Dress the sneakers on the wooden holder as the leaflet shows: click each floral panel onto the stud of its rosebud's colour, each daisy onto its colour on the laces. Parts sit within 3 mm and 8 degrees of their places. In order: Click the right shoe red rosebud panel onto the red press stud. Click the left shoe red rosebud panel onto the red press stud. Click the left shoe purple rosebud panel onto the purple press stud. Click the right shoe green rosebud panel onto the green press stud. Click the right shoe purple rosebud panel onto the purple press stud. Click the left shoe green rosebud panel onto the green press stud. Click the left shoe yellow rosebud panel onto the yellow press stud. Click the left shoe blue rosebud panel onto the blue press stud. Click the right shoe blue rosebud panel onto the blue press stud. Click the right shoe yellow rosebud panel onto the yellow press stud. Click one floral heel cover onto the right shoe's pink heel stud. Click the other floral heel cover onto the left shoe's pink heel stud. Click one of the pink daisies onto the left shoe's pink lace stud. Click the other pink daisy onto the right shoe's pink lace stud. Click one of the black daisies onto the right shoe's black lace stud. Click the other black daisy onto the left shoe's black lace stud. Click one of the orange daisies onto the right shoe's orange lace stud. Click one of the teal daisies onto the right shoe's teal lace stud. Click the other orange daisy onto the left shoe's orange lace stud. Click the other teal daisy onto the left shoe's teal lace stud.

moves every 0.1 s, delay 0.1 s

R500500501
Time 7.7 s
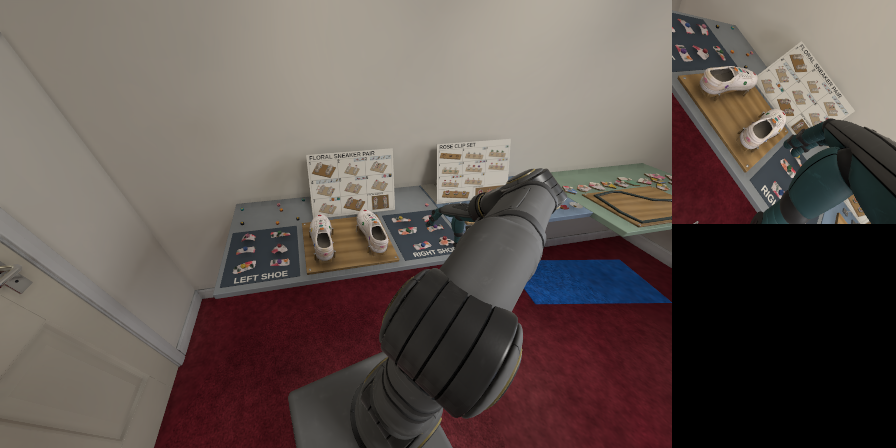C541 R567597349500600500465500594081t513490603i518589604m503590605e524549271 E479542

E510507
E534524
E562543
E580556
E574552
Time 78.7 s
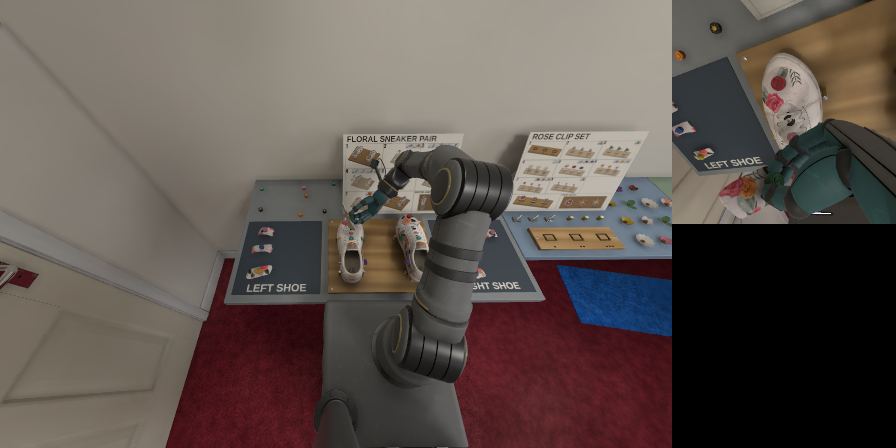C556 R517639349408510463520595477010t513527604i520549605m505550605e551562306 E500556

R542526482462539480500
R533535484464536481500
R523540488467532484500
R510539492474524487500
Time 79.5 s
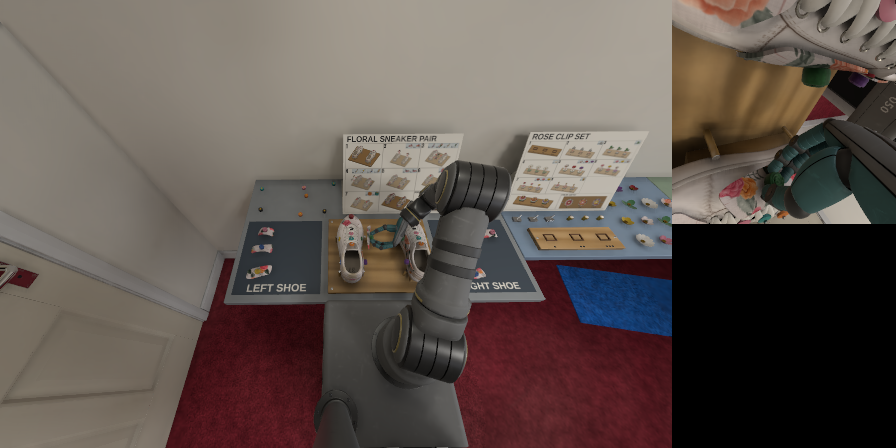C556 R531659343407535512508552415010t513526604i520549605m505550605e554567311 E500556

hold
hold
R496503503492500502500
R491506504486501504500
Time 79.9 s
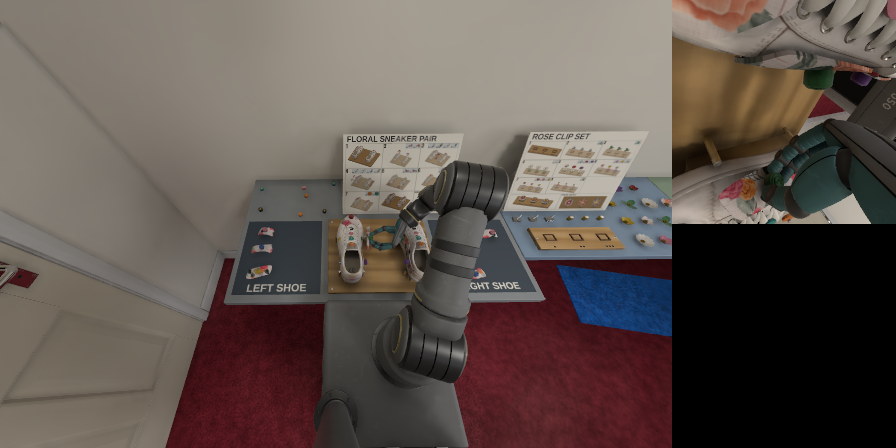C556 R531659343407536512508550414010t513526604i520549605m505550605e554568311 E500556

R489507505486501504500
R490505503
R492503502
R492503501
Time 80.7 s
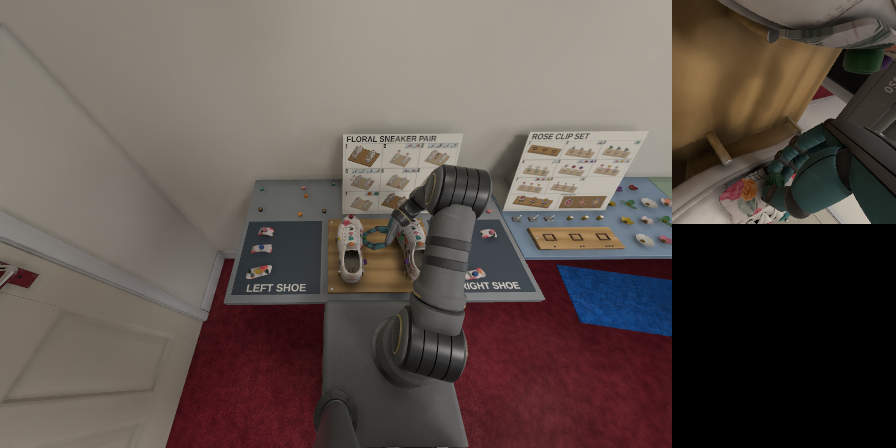C556 R526662345406534509505539408010t512526604i520548605m505550605e552573316 E500556

R489504502
R488504502
Ri499495498m500494498
hold
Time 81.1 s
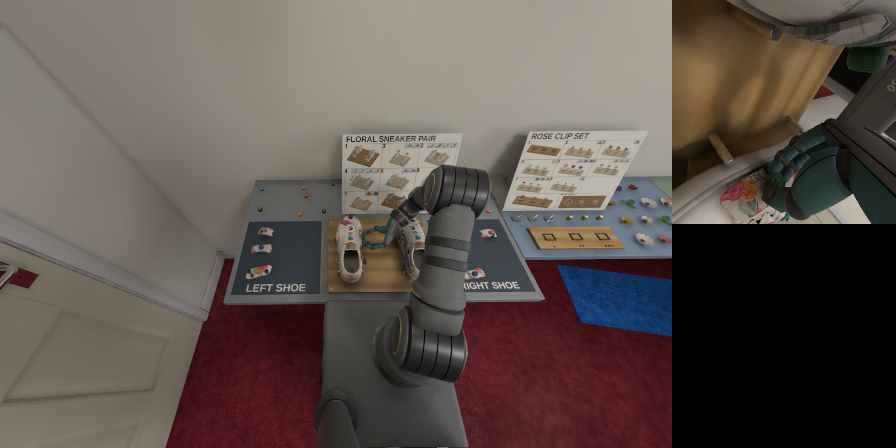C556 R525662345406534509505539408010t512526604i520548605m505550604e552573316 E500556

R494502501
R498500500
R502498500
R504497500
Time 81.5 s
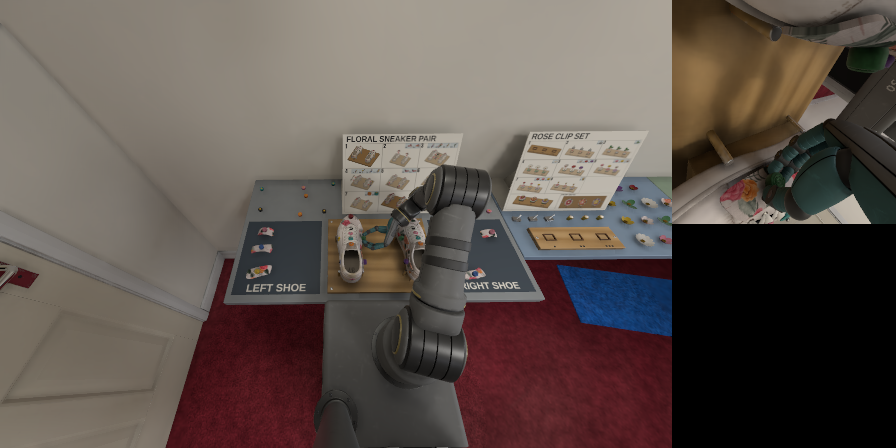C556 R526662345406534509505539408010t512526604i520548605m505550605e553573316 E500556

R505498500
Ri499494498
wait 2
R504498500t501506499i499497499m500496499
R506497499t500500499i499500500m500499500
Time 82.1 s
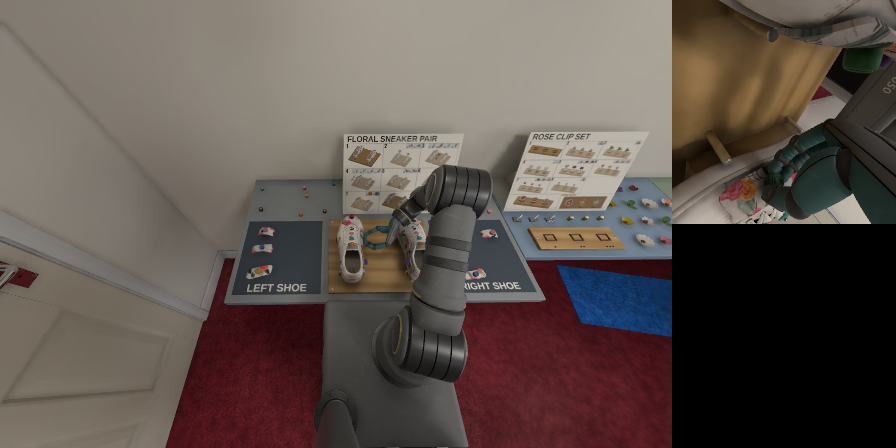C556 R527662344406534509506539408011t512526604i520549605m505551605e553573316 E500556

R510490499501498499500t500499500i500501500m500501500
R512481498503495498500t500498500i500501500m500502500
R505465496507489495500t500498500i500502499m500502499
R491452493511483493500t500494500i500507500m500507500
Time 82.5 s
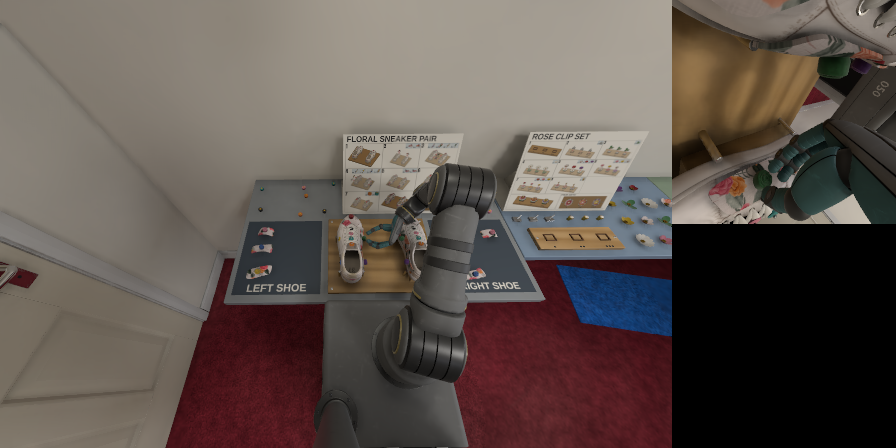C556 R529656344407536505511542410014t512525604i520551605m506552606e552569313 E500556

R469444490517476490500t500489500i500513500m500512499
R450444486521469487500t500488501i500514501m500513500
R433453483525463484500t500492501
R424463481527460482500
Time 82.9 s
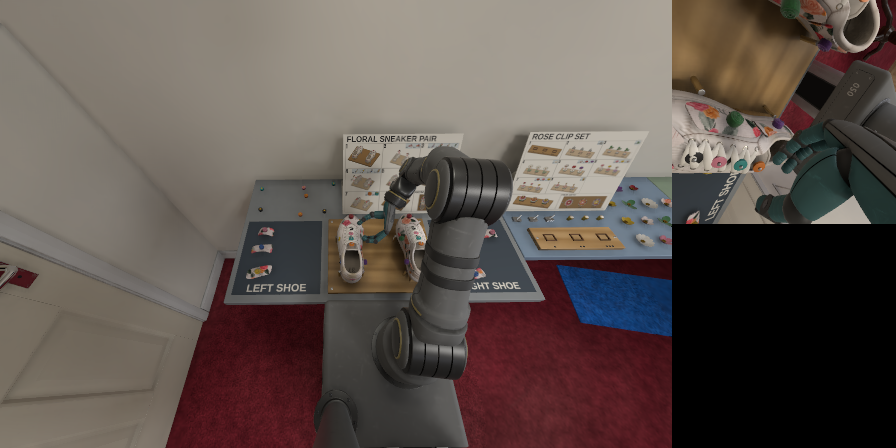C556 R519641340413547489539554426036t512515604i520563605m506564605e545558302 E500556

R418474480529457481500i500502500
R416482479530455481500
R416490478531454481500
R416497477532454481500
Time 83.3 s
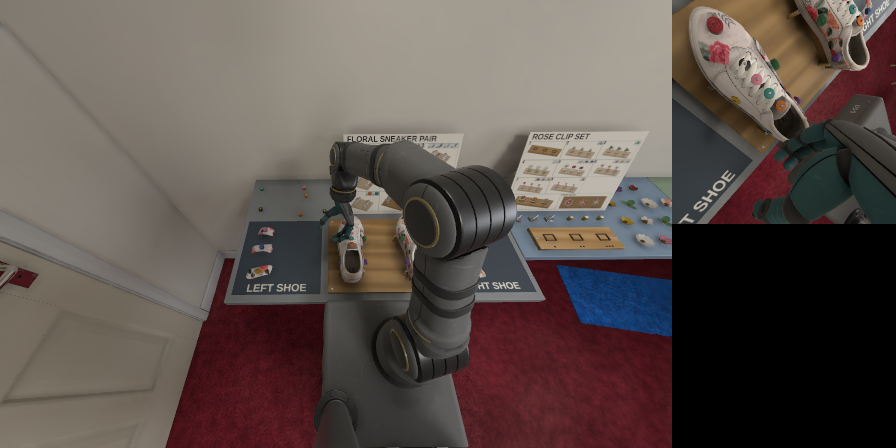C556 R489633332442575469581556484042t512512605i520566606m506566605e531549286 E500556

R416504477532455481500
R416511476532455481500
R418521476531456482500
R421532476530456482500e439531503
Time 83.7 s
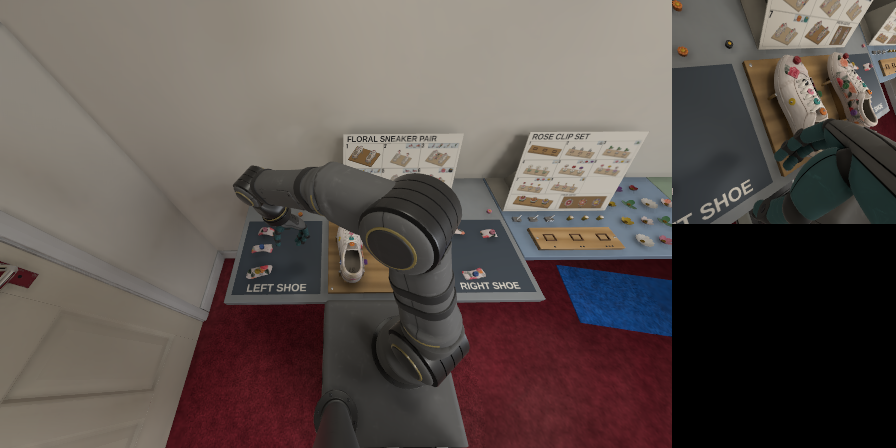C556 R462636324477595479583531547042t512512605i520566606m506567605e516553285 E500556

R428545477529459483500e435540499
R437556479527462484500
R452564484524467486500
R466565489520472489500
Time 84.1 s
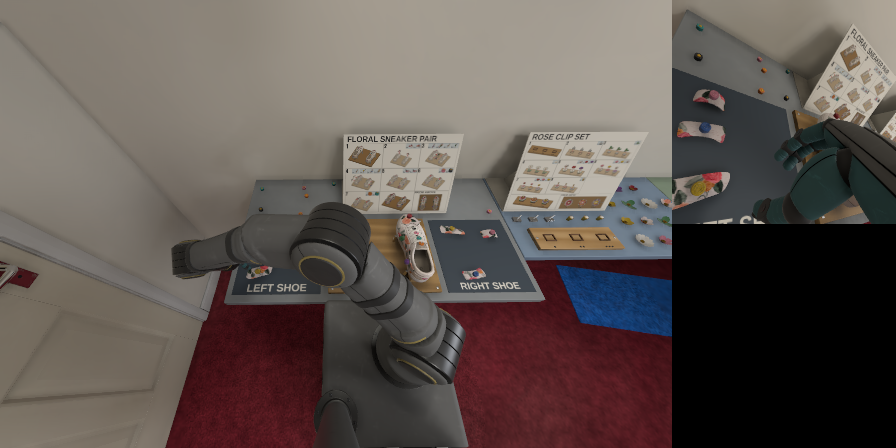C556 R440653317500600505554496584042t512512605i520566606m506566605e495568284 E500556

R481557496514480492500
R491545500510486495500
R499528503
hold
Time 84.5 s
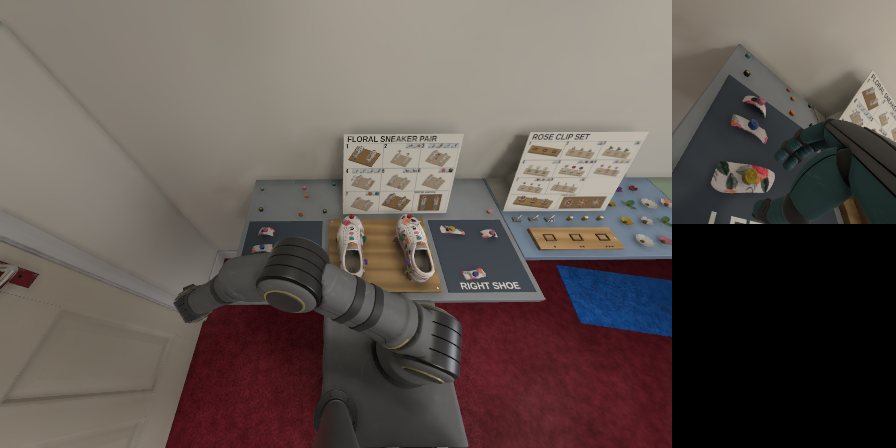C556 R434668316506598519536480591042t512512605i520566606m506567605e487577281 E500556

hold
hold
hold
hold
hold
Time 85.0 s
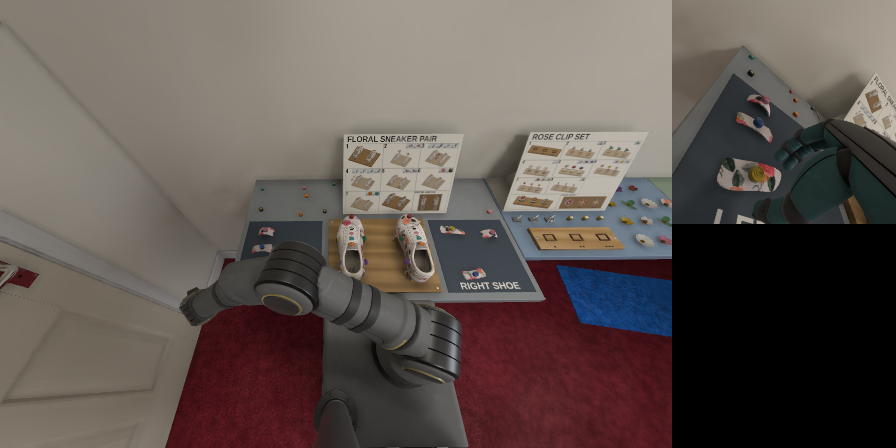C556 R434670317506598520535479591042t512512605i520566606m506567605e485579280 E500556

hold
hold
R502500501
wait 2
R501499501
hold
R500502504t500506500i500495500m500495500
R500507510500500499500
R501512515i500494500m500495500
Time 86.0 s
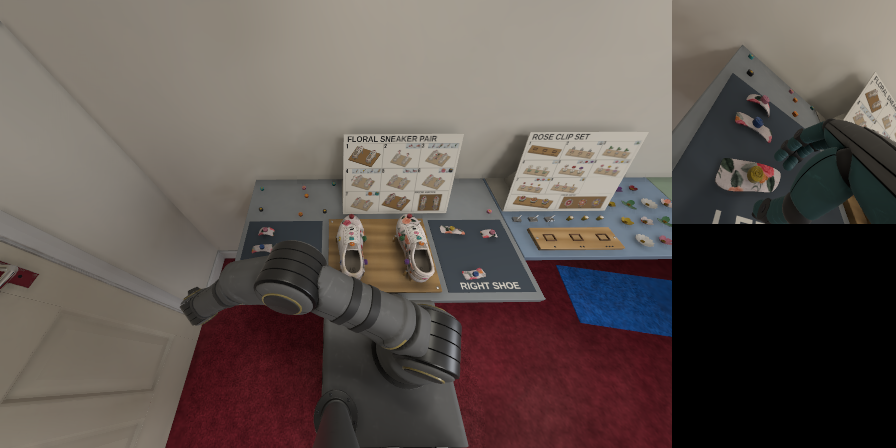C556 R434671317506598520535479591038t512514605i520565606m506565605e485580281 E500556

R501516516t500505500i500494500m500495500
R502517513t500505500i500494500m500495500
R502515509t500505500i500494500m500495500
R502511505t500505500i500494500m500495500
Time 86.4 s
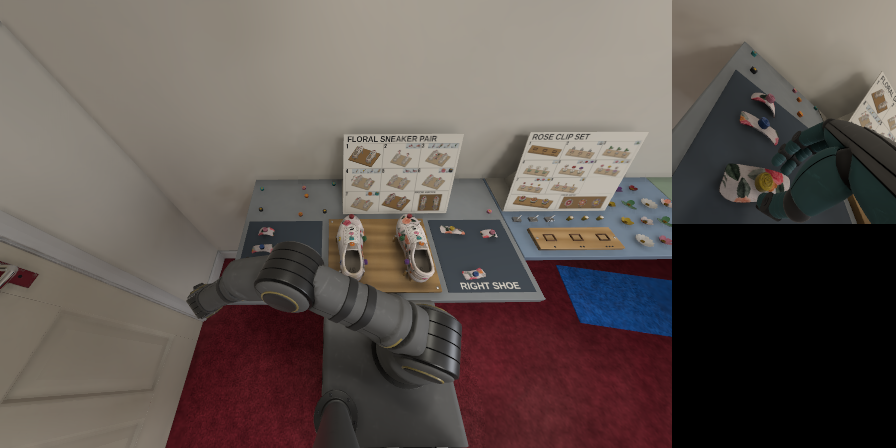C556 R435676322507598520535479591025t512520605i520557606m506558605e484584282 E500556

Rt500505500i500494500m500495500
Rt500505500i500494500m500495500
Rt500506500i500494500m500495500
Rt500501500i500498500m500495500
